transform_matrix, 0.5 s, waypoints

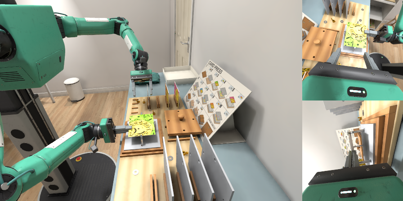R 469 -175 888, 100 2 -1, -1 0 -100, 1. L 539 -12 979, 0 -70 -72, -100 0 0, 75. Base. Camera 575 -731 1360, 0 86 -51, 100 -5 -7
right matrix: 0.016 -0.010 1.000 0.469 -1.000 0.001 0.016 -0.175 -0.002 -1.000 -0.010 0.888; gripper: 0.001
left matrix: 0.002 -1.000 -0.004 0.539 -0.718 0.001 -0.696 -0.012 0.696 0.004 -0.718 0.979; gripper: 0.075
base: 0.000 0.000 0.000

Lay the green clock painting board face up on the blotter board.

right matrix: 0.014 -0.137 0.990 0.470 -1.000 0.004 0.015 -0.175 -0.006 -0.991 -0.137 0.860; gripper: 0.000
